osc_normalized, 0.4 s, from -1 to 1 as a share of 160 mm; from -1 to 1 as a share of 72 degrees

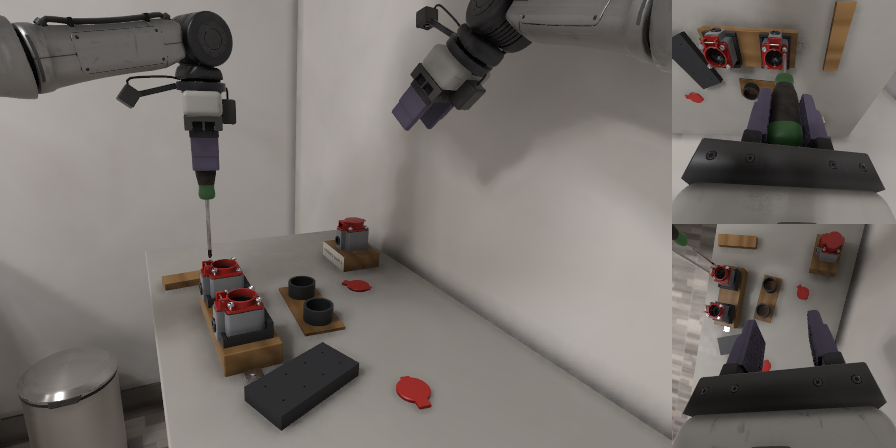R 294 -176 346, 29 60 -74, 91 -42 1, 50. L 198 130 263, 0 -1 -100, 81 59 0, 29. Base. Camera -353 -271 372, 91 30 -30, 33 -94 4

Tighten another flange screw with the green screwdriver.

[0.000, 0.000, 0.000, 0.000, 0.000, 0.000, -0.06, 0.005, 0.001, -0.068, -0.006, -0.001, -0.203, 1.00, 0.000, 0.000, 0.000]
